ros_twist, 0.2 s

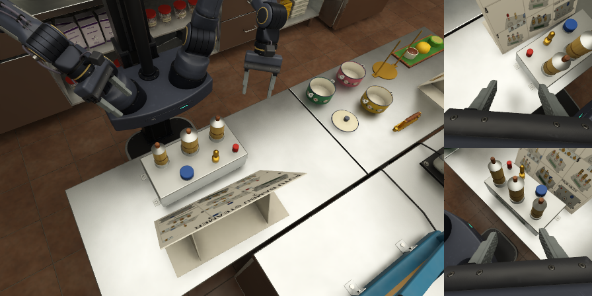R 290 -179 287, 38 44 -81, 76 -65 0, 70. L 423 215 255, 38 -32 -87, -65 -76 0, 70. Base. Camera 861 -230 918, -41 31 -86, 52 85 6

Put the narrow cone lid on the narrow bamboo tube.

right_twist: {linear: {x: -0.008, y: -0.002, z: 0.000}, angular: {x: 0.00, y: 0.00, z: 0.00}}
right_gripper: {position: 0.070}
left_twist: {linear: {x: 0.000, y: 0.000, z: 0.000}, angular: {x: 0.00, y: 0.00, z: 0.00}}
left_gripper: {position: 0.070}
cmd_vel: {linear: {x: 0.000, y: 0.000}, angular: {z: 0.00}}
